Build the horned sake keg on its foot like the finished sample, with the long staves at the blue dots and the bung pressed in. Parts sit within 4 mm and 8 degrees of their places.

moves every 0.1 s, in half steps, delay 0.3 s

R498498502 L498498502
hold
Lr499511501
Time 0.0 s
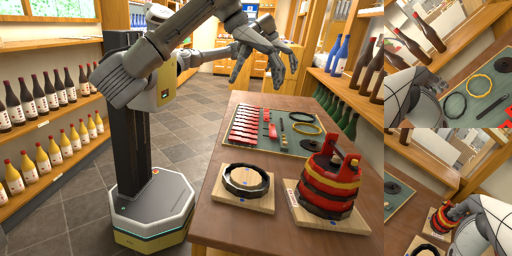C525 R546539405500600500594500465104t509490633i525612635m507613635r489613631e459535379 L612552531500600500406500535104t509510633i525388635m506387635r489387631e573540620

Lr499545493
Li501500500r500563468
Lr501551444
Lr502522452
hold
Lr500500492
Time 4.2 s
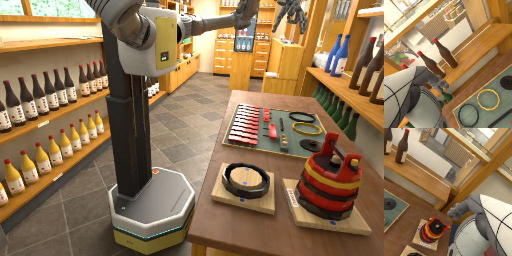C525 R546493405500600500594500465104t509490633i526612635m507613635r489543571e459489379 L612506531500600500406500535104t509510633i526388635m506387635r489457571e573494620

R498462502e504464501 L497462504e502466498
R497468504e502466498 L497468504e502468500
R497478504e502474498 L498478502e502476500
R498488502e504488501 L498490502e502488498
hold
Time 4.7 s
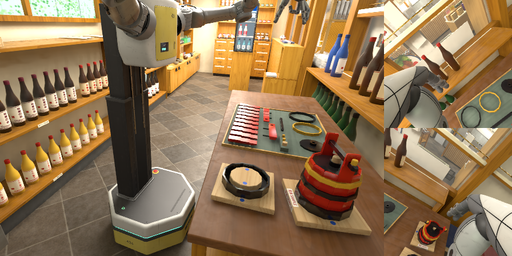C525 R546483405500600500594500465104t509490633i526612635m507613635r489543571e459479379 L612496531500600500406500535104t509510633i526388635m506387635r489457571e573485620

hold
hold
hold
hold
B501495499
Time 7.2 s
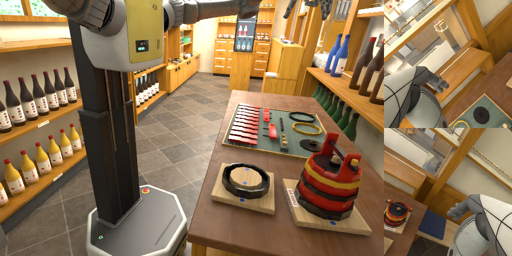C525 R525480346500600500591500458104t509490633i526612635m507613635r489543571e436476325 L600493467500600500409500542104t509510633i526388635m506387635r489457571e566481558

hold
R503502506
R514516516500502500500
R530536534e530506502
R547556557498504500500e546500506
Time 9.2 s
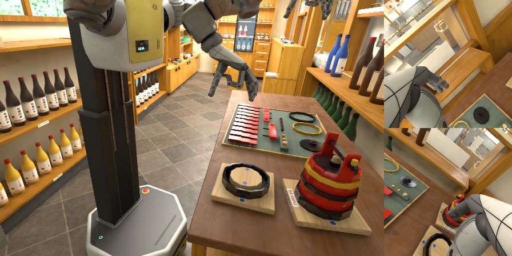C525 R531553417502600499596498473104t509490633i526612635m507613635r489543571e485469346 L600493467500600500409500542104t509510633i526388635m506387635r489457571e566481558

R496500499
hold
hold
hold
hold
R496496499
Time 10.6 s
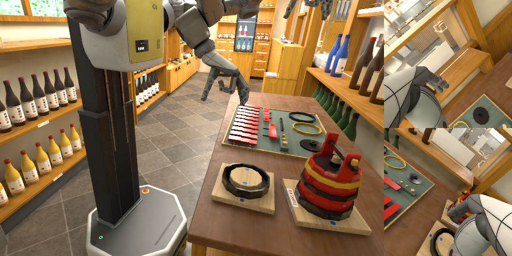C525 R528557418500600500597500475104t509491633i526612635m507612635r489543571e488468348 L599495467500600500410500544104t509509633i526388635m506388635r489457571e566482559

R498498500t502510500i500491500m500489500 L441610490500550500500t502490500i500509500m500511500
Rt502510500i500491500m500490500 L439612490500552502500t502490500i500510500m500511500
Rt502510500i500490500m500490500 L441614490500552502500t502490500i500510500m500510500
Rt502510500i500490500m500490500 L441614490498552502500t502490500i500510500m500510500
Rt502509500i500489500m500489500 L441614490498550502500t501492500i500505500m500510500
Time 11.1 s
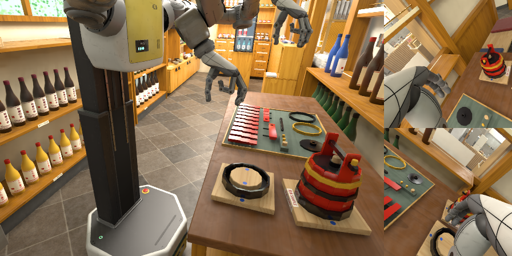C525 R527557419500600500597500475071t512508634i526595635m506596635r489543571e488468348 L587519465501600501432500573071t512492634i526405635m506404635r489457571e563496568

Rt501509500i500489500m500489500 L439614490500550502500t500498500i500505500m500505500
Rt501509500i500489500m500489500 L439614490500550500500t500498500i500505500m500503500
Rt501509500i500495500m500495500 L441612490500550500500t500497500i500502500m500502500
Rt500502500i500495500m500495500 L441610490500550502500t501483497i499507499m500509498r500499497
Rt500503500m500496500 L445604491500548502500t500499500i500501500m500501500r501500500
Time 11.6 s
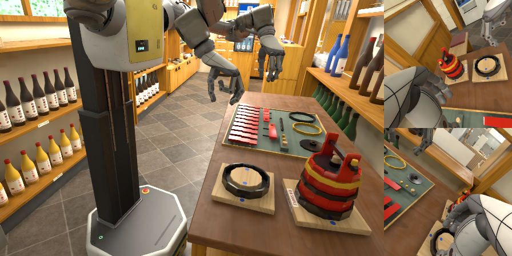C525 R527557419500600500597500475039t514523634i526578635m506579635r489543571e488468348 L572550462500600500473500596044t514479634i526417635m506420635r489457571e558513574

Rt500503499m500497499 L449594491498544500500r500500501
Rt501517496i499492498m500492497r500500498 L458576494498534500500
Rt500501500i500499500m501500500r500500501 L468554496500526500500
Rt500504499i499497499m500498499r500500499 L482528498500514500500
Rt499493502i500504501m500503502r500500501
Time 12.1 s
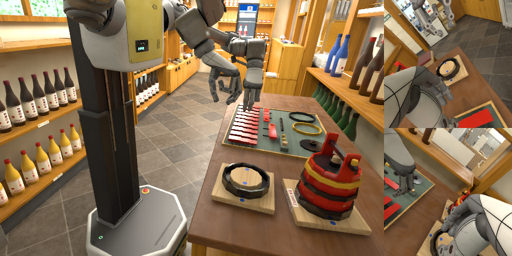C525 R527557419500600500597500475023t515531634i526570635m506570635r489543571e488468348 L557578460500600500517500598035t515474634i525422635m506423635r489457571e555527571

Rm500502501
hold
L498498500
hold
hold
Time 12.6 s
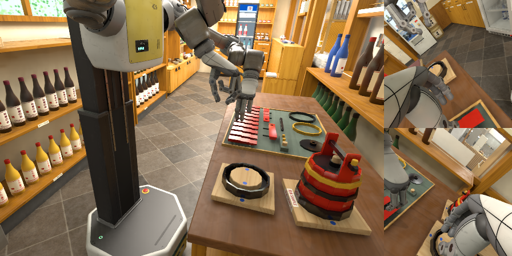C525 R527557419500600500597500475019t516534634i525568635m507568635r489543571e488468348 L553586459500600500529500596039t514477634i526422635m506422635r489457571e554531570

L496496499
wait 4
R492500503504502503500
R485504508511506508500
R476506515520512513500e487510488
R469508522528518518500e486512486
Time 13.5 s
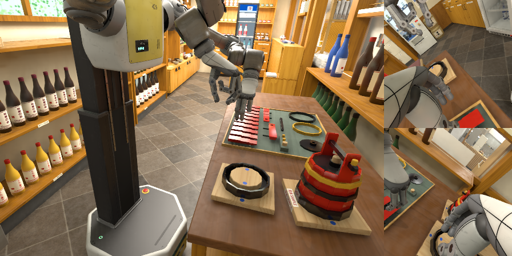C525 R527557419500600500597500475021t516533634i525569635m507569635r489543571e488468348 L553586459500600500529500596039t514477634i526422635m506422635r489457571e554531570

R461504531537526521500e480516481
R458500539545532526500e477520479
R455492548552538531500e472524472
R458480555560546536500e466528469
R464466560565554541500e460530464
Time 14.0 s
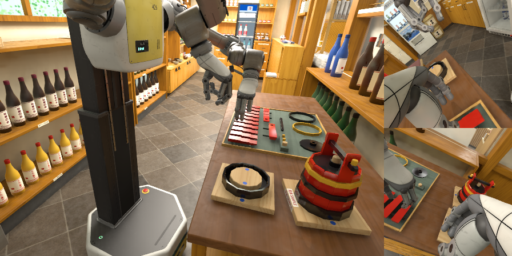C525 R519558426487596526590522462021t516532634i525569635m507569635r489543571e485470345 L553586459500600500529500596039t514477634i526422635m506422635r489457571e554531570

R478448562570564546500e458532466
R494432558576572549500e451534463
R516414547582580553500e444536464
R541400528585586558500e440536466
R568392501589592560500e434536465
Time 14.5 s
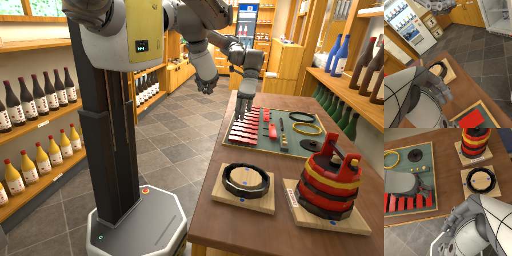C525 R511548443486559580549574454021t516532634i525569635m507569635r489543571e477477338 L553586459500600500529500596039t514477634i526422635m506422635r489457571e554531570

R593394468592598565500e432536469 L498500500
R610402430594602567500 Le505494495
R622416391596606569500
R620436357598606568500
R611456333598606566500
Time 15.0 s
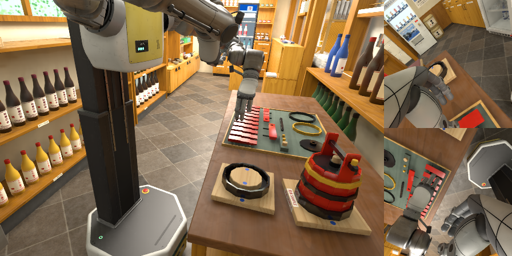C525 R531519444550495587481597516021t516532634i525569635m507569635r489543571e462483330 L553586459499600500529500596039t514477634i526422635m506422635r489457571e554531570

R592478325597600561500
R571496334593594555500e461528493
R550510353590586551500e471532492
R530524383582578549500e488534496
R515534417576568547500e502534500 Le503498496
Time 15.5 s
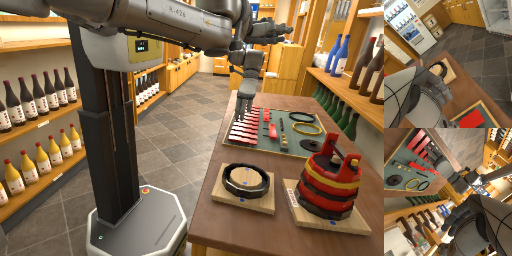C525 R562507401600504503495529595021t516532634i525569635m507569635r489543571e445489325 L553586459500600500529500596039t514477634i526422635m506422635r489457571e555530570

R500546452568558548500e514532502
R489550476562550549500e520536505
R478552499554540548500e522534505
R466556516548534549500e522528505
R458556527542528548500e520528505
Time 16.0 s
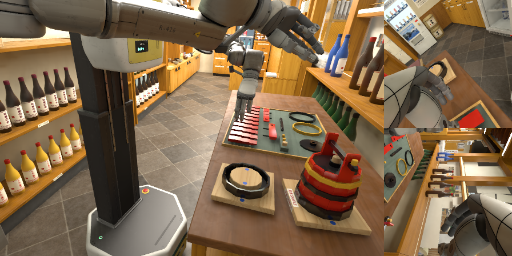C525 R567518375574560468555475580021t516532634i525569635m507569635r489543571e442495324 L553586459500600500529500596039t514477634i526422635m506422635r489457571e555530570

R453546532534522547500e518524504
R449544535528516544500e519526507
R449536533525512540500e515522506
R453528532519510535500e514512504
R458522529516506530500e512512504
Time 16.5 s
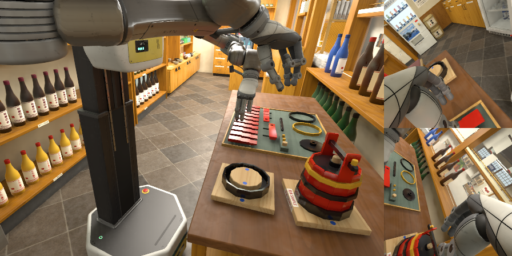C525 R555534380532593485583480551021t516532634i525569635m507569635r489543571e446503325 L553586459500600500529500596039t514477634i526422635m506422635r489457571e555530570

R463514523511504526500e512510504
R471510518507502519500e510508503
R480506513504500513500e510508503
Re504504501
hold
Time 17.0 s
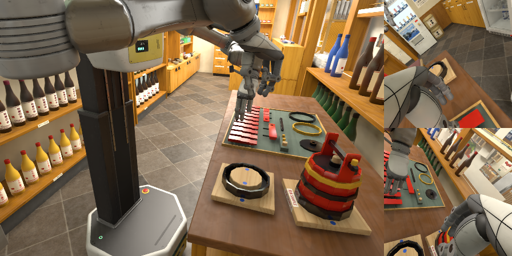C525 R543541388504600498590497543021t516532634i525569635m507569635r489543571e448507326 L553586459500600500529500596039t514477634i526422635m506422635r489457571e555530570

hold
L498518500t500498500m500501500
L498540500t500493499i500503500m500503499r500500498
L498556500t500498500i500501500m500501500r501500500
L498562500t500501500
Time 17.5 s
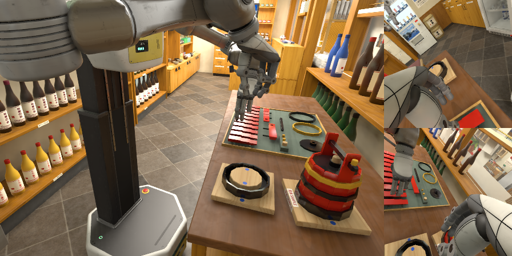C525 R542542389500600500590500543021t516532634i525569635m507569635r489543571e449508326 L553586459500600500529500596039t514477634i526422635m506422635r489457571e555530570

L498558502r500500501
L498546502t500502500
L498526502
hold
hold
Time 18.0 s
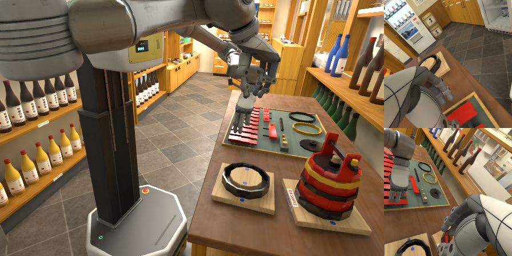C525 R542542389500600500590500543021t516532634i525569635m507569635r489543571e449507326 L553601459499600500529500596036t514475634i526423635m506423635r489457571e552537568

hold
hold
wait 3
L498510498
L499522496
L499526496
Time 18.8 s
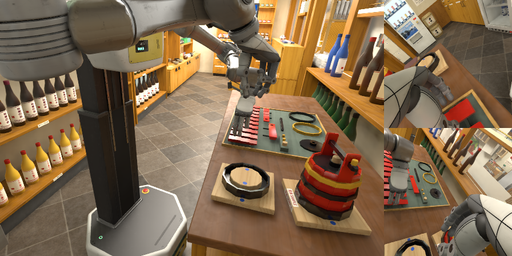C525 R542542389500600500590500543021t516532634i525569635m507569635r489543571e449507326 L553604459500600500529500596036t514476634i526423635m506423635r489457571e551539568

L498524498
L496520499
L496516499
L498508500
L498502500
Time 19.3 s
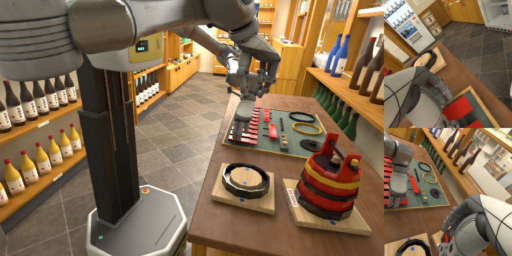C525 R542542389500600500590500543021t516532634i525569635m507569635r489543571e449507326 L553609458499600500529500596036t514476634i526423635m506423635r489457571e550542567

hold
Lt500497500i500503500m500503500
Lt501496500i500504500m500505500
Li500504500
Lt500500501i500505500m500505500
Li499500500m500501500
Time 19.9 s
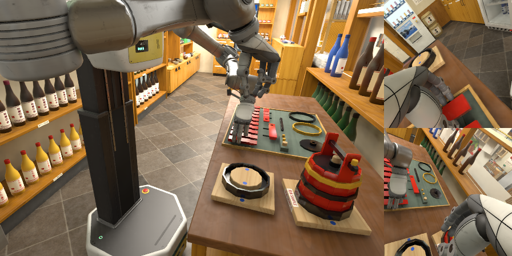C525 R542542389500600500590500543021t516532634i525569635m507569635r489543571e449507326 L553611458500600500529500596035t514475634i526424635m506424635r489457571e549544566

Lt501493499i500502500m500502499r500500499
Lt501485496i499504499m500504498r500500497
Lt502482495i499508498m500507497
Lt501485496m500508497r500500497
Lt501484496i499510497m500510497r500500497
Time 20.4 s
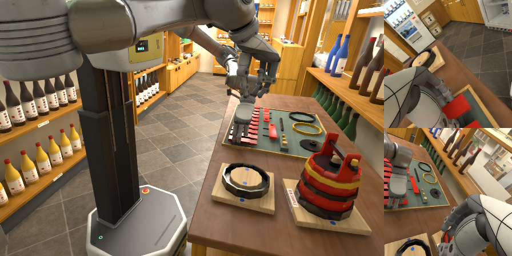C525 R542542389500600500590500543021t516532634i525569635m507569635r489543571e449507326 L553611458500600500529500596030t514474635i525427635m506428635r489457571e549544566

Lt501484496r500500497
Lt501484496r500500497
Lt501483496r500499497
Lt501483496r500499497
Lt501483495i499508498r500499497
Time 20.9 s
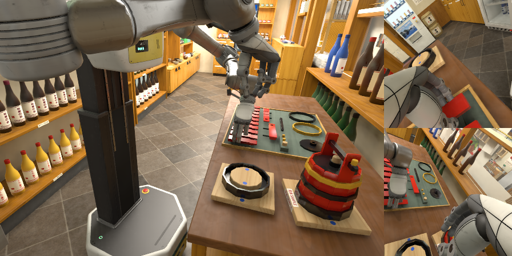C525 R542542389500600500590500543021t516532634i525569635m507569635r489543571e449507326 L553611458500600500529500596027t515471634i525428635m507428635r489456566e549544566

Lt501483495r500499498
Lt501483495
R503500510500504500500 L498490500t501483495r500498499
R511504526500512500500 L498472500t501483496
R522508545500520500500 L500450500499500496500t501483496
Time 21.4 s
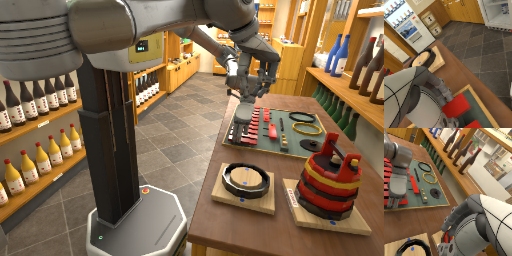C525 R542542389500600500590500543021t516532634i525569635m507569635r489543571e449507326 L553611458500600500529500596027t515472634i525428635m507429635r489455561e549544566

R536514565500526502500 L500430498497500490500t501483496
R545520583500534502500 L503424490493500475500t501483495
R552522594500540502500 L504434482488500456500t501483495
R553522602500544500500 L505452476483498443500t501483495
R555522602498544500500 L505468475482498439500t501483496
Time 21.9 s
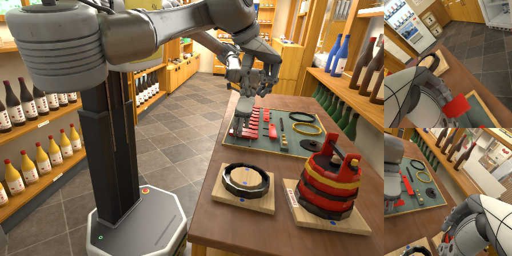C525 R546544398499600500595501531021t516532634i525569635m507569635r489543571e459513330 L553601457503600499529500596027t515472634i525428635m507429635r489453560e551540567

R553522598498540500500 L506480473482498437500t501483496
R548520589500538500500 L506486473483500435500t501483496
R539516572500532500500 L508490471483500435500t501483495
R527512552498524500500 L508492471483498435500t501483495
R514508532498514500500e531500540 L508492471481498433500t501483495
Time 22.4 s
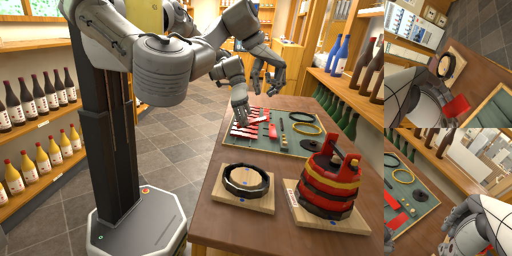C525 R561550423497600501600503493021t516532634i525569635m507569635r489543571e490523352 L557589451549586486528500596027t515472634i525428635m507429635r489453560e543551567

R504502513e512498516 L508492471481498433500t501483496
Re502498502 L508494469483500435500t501483496
L510496471484500439500t501483496
L509498477487500448500t501483496
R498498500 L504500482491500460500t501483495
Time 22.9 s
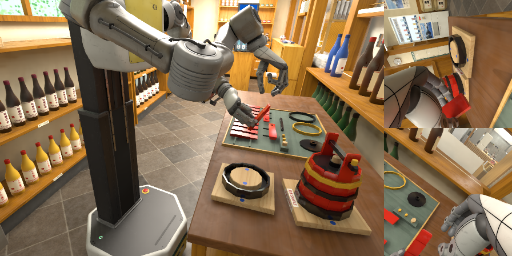C525 R568553436497600500597503475021t516532634i525569635m507569635r489543571e502525367 L562584443588542477526500597027t515472634i525428635m507429635r489453560e523572563

L502502488495500475500t501483495
Lt501483495
Lt501483496
Lt501483496
Lt501483496
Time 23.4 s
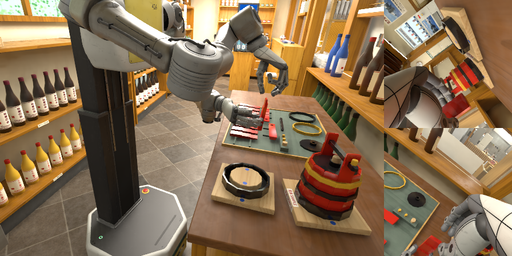C525 R568554435497600500597503475021t516532634i525569635m507569635r489543571e502525367 L565582437597502475525500597027t515472634i525428635m507429635r489453560e504583557

R498506502500500502500 Lt501483495
R501518506499498504500 Lt501483495
R503530508497496504500 Lt501483495
R503538508498496502500 Lt501483496
R499538506t501504500i500497500m500497500 Lt501483496
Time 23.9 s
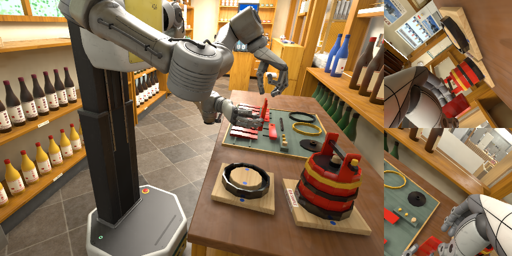C525 R568555436496600500597504475021t516532634i525569635m507569635r489543571e502525367 L565582437597501475525500597027t515472634i525428635m507429635r489453560e504583557

R496534501500498500500t501505500i500495500m500495500 Lt501483496
R496524499t501505500i500495500m500495500 Lt501483495
Rt501504500i500495500m500495500 Lt501483495
Rt501504500i500495500m500495500 Lt501483495
R498498500i500495500m500495500 Lt501483496
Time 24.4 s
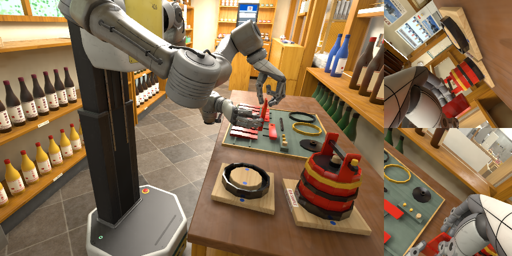C525 R569564437494600499597506478013t516536634i525566636m507566635r489543571e501530369 L565582437597501475525500597027t515472634i525428635m507429635r489453560e504583557

Rt500501499i500499499m500499499 Lt501483496
Rt501508497i499497498m500497498r500500499 Lt501483496
Rt501515495i499494498m499495497r500500497 Lt501491498i500504499m500504498
Rt502517494i499492497m499492496 Lt500500499i500500501m500501500
Rt501516494r500500497 Lt500501500i500499500m500499500
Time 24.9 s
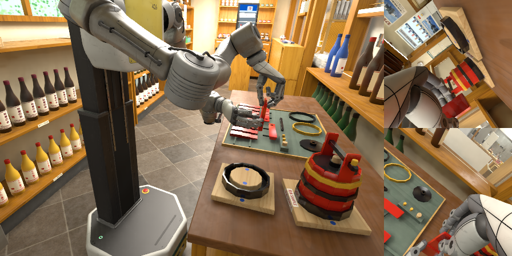C525 R569565437494600499597505478008t516538634i526562635m507562635r489543571e501531369 L565582437597501475525500597027t515472634i525428635m507429635r489453560e504583557

Rt501516495i498492497r500500497
Rt501516495r500500497 Li500499499m500499500
Rt501516495r500500497 Lt500501500i500498500m500499500
Rt501515495r500501497 Lt499504500i500495500m500495500
Rt501515495i499491497r500501497 Lt499505500i500495500m500494500r500502505
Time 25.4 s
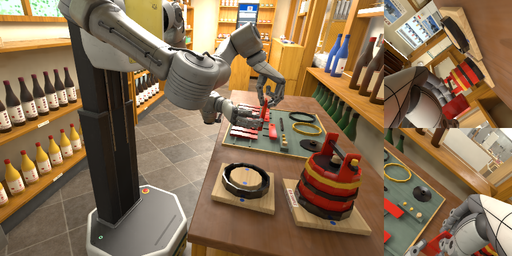C525 R569565437494600499597505478005t517540634i525561635m506561635r489543567e501531369 L565582437597501475525500597031t515474634i526427635m507427635r489453560e504583557

Rt501515495r500501497 Lt499503500i500496500
Rt501515495r500501498 Lr500501506
Rt501516494 Lr500501506
Rt501516494r500502499
R508498497t501516494 L490500503r500501503
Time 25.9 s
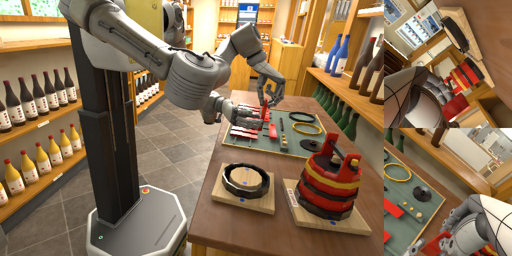C525 R569565437494600499597505478005t517540634i526561635m506561635r489545562e501531369 L565582437597501475525500597041t514478634i526421635m507421635r489455565e504583557

R525498493t501515495 L473498506
R529500480500488500500t501515495 L459498517503500508500
R514502457500466500500t501515495e474480450 L454500530507500525500
R494504437502448500500t501516494e450476421 L462504539510500542500
R476506426502436498500t501516494e431476410 L480506542515502554500
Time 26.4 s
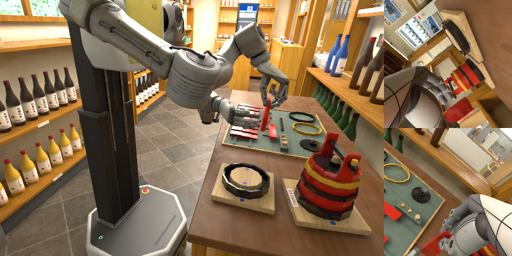C525 R573565436494600499598506479005t517540634i526561635m506561635r489547560e501530369 L562582438597501475525500597041t514478634i526421635m507421635r489456571e502584558

R466508425502432498500t501516494 L496508542518502561500i500499500m500501500
R464508426502430500500t501515495 L502510543520502563500t500495499i500501500m500503499
R464508426504430501500t501515495 L504510545518500563500t500499500m500502500
R464506426504430501500t501515495 L504508545518500563500t500499500i500501500
R464506426502432500500t501516494 L506510543518500563500t500493499i500503500m500504499r500500499
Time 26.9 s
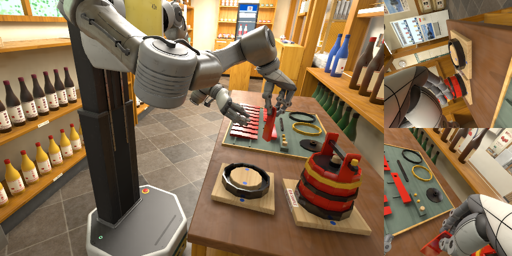C525 R569567419495600496595506530005t517540634i526561635m506561635r489547560e488524351 L556586449586545476527500596041t514478634i526420635m507421635r489456571e513575569

R464506426502432500500t501516494 L508510543517502565500t500501500i500499500m499500500r500500501
R464508426502430502500t501516494 L508512543519502565500t500495500i500502500m500502500r500500499
R465506429502430502500t500515495 L510512544520500563500t499503501i500500501m500498501r500500501
R465506431502430502500t500515495 L511522540516500561500
R463506428502430502500t500515495 L511536536515500556500m500498500
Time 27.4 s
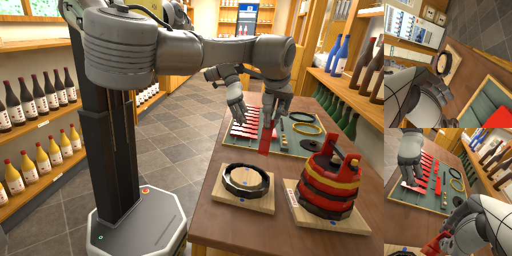C525 R561570400498600495559505581005t517540634i526561635m506561635r489547560e474512337 L556591461547587486529499596035t515474633i526422635m507424635r489456571e536552577

R463508430502432502500t500516494m500493497 L508542527510498544500
R464514435502436502500t500516494 L504542515507498525500i500500499
R470522450502448502500t500516494 L501532506503500510500
R480530467500466502500t500515495 L500516502501500504500
R488528484500482502500t500515495
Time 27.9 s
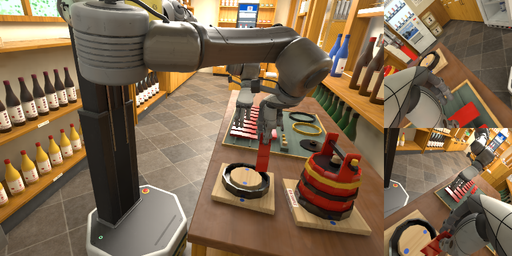C525 R552572381501600496501504600005t517540634i526561635m507561635r489547560e472510335 L557600471502600499529500596037t514476634i526423636m507423635r489456571e548531579

Rt500515495
R496502499t500516495
Rt500516495
Rt500516494
R496504499t500515494 L498504500
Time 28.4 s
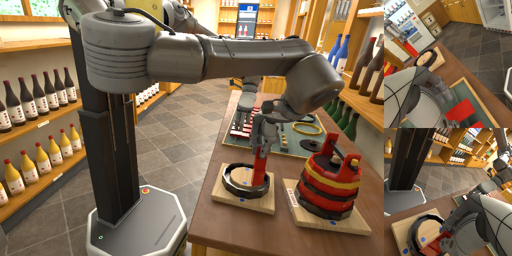C525 R549578375501600497479503598005t517540634i526561635m507562635r489547560e473513337 L557603471499600500529500596037t514476634i526423635m507423635r489456571e549532578

R496510497502500500500t500515494 L497518496
R496516497t500515495 L497526496
R496516499t500515495 L498526498
R496514499t500515495 L498522498
R496516501t500516495 L498518498
R498520502t500516495 L496512497t501496500i500502500m500503500
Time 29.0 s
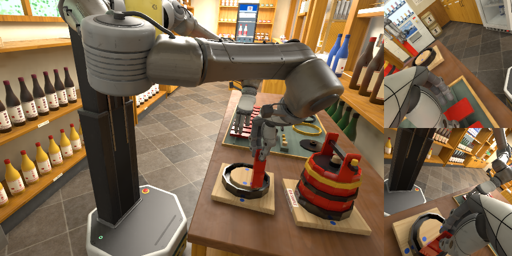C525 R549580374500600498479502598005t517540634i526561635m507562635r489547560e473515337 L557607471499600500529500596037t514476634i526423635m507423635r489456571e548534577

R498522500t500516495 Lt501494500i500504500m500505500
R498518500t500515494 Lm500505500
Rt501516494 Lt501495500i500504500m500505500
Rt500515494i498491497 Lt500497499i500501500m500501499
Rt500515495 Lt501490497i499503499m500504498r500500498
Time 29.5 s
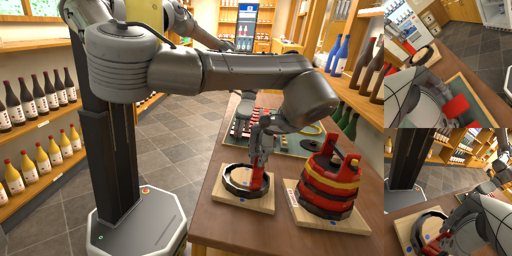C525 R549586374500600498479502598005t517540634i526561635m507562635r489547560e473518338 L557611470499600500529500596031t515473634i526425635m507425635r489456571e548537575

Rt500515495 Lt501484495i499506498m500507497r500500497
Rt501516495 Lt501483495i499507498m499508497r500500497
Rt501516494 Lt501485496i499508498m499509497r500500497
Rt501516494 Lt501485496r500500497
Rt501516494 Lt501485496r500500497
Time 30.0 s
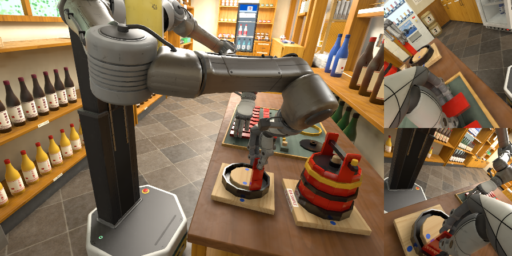C525 R549587374500600498479502598005t517540634i526561635m507561635r489547560e474518338 L557611470499600500529500596027t515470634i525426635m507427635r489456570e548537575

Rt500508497i499495498m500496498 L498488500t501485496r500500497
Rt500500501i500499500m500499500 L498472500t501485496r500499497
Rt500499500i500501500m500501500 L498450498499500496500t501485496r500499497
L499430492496500487500t500485496r500499497
Rt500500499i500502500m500502500 L498426482493500475500t500485496r500499498
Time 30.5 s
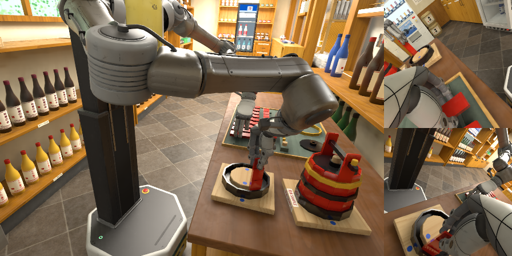C525 R549587374500600498479502598005t517540634i526561635m507561635r489547560e474518338 L557611470499600500529500596027t515470634i525426635m507427635r489456565e548537576

L500434470490500458500t500485496
R498492500t499496500i500505500m500505500 L499450460483500443500t500485496r500498499
R498478500t499494500i500506500m500506500r500498505 L500468456482500437500t500485496
R498460502t499495500m500504500r500497507e508478497 L500480454482498437500t500485496
R498444502r500497507e507468495 L500486454481498435500t500485496
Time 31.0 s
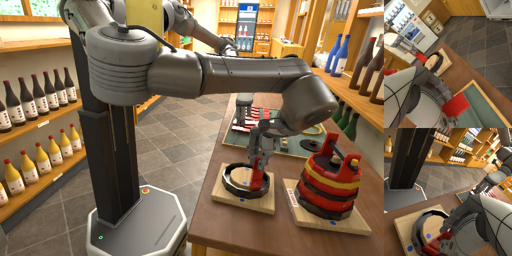C525 R549587374500600498479502598010t516538634i526563636m507564635r489547560e473518338 L558595466518598495529499596027t515470634i525426635m506427635r489455561e548534578

R499430506500506502500r500499505e501462492 L502490454481498435500t500485496
R504416517500518502500r500500504 L502490454481498435500t500485496
R509422536500534500500 L504492454483498433500t500485496
R517438557500552500500 L504492454483498433500t499485496
R519460569500566500500 L506494456483498435500t499485496
